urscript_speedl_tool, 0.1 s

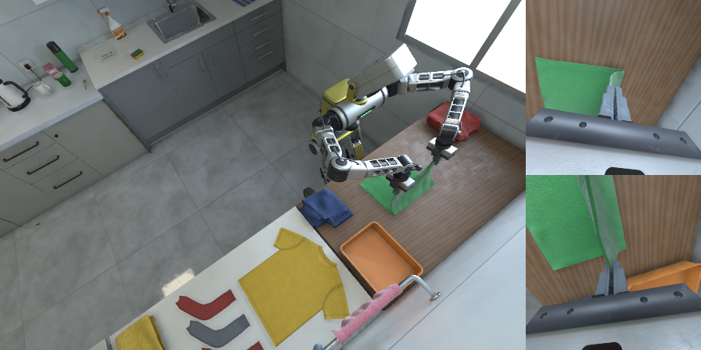R 489 1184 552, 11 98 -15, 54 -18 -82, 4. L 716 1184 704, 10 98 -15, 55 -19 -82, 2. Base. Camera 1345, -12 86 50, 99 14 0

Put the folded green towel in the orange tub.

speedl(in_tool([-0.002, -0.124, 0.028, -0.12, 0.00, 0.00]), a=5) # right
rq_move(241) # right
speedl(in_tool([0.002, -0.123, 0.027, -0.10, 0.02, 0.01]), a=5) # left
rq_move(255) # left
set_base([0.000, 0.000, 0.00])
